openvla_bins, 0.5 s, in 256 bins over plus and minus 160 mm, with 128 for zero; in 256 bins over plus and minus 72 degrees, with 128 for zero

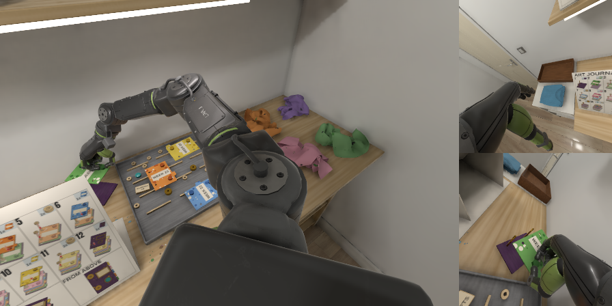R -443 55 710, -1 71 71, -94 24 -25, 5, tips 18 32 107, 18 60 108, 6 45 63, -10 43 56, -22 41 51. L -515 191 -56, 0 71 70, 97 18 -18, 96, tips 15 12 123, 21 -106 124, 4 -106 125, -13 -107 122, -28 -104 102. Base. Head -75 45. Camera 621, 0 -71 -70

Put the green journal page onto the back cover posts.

125 144 118 128 127 129 0 128 128 128 128 128 128 128 128 128 128 128 128 128 128 128 128 128 128 128 128 128 255 128 128 128 128 128 128 128 128 128 128 128 128 128 128 128 128 128 128 128 128
